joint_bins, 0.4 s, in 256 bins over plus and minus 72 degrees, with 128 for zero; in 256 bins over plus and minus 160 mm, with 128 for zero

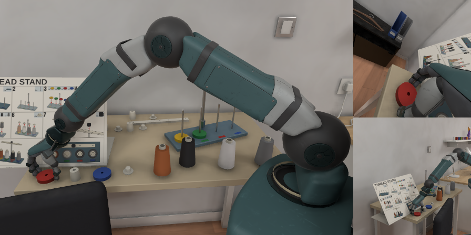R joints -19 56 78 9 0, 712 246 797, 0 0 -100, 94 33 0, 60, tips 15 10 124, 24 85 126, 6 84 126. Torso joints 580. Base. Camera 22 497 1309, 54 -72 -44, -79 -61 3

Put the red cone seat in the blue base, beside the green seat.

128 128 128 128 128 128 128 130 128 128 123 128 128 123 128 128 128 128 128
